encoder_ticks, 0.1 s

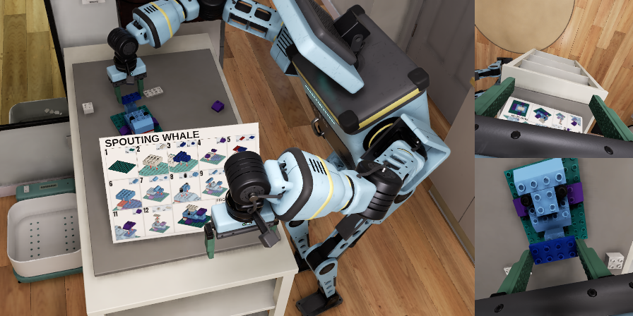R joints -44 136 56 66 112 -79 -81, 605 -406 112, -1 0 -100, 99 12 -1, 62. L joints 151 34 -106 44 107 -114 -86, 583 395 380, 0 0 -100, 100 -10 0, 110. Torso joints 413. Base. Camera 872 918 1296, -30 -60 -74, -92 39 6
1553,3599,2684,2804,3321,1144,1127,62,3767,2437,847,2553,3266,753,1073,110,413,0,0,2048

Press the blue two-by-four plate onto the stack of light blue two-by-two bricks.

1553,3598,2683,2806,3320,1147,1128,52,3766,2436,847,2552,3266,753,1073,110,413,0,0,2048
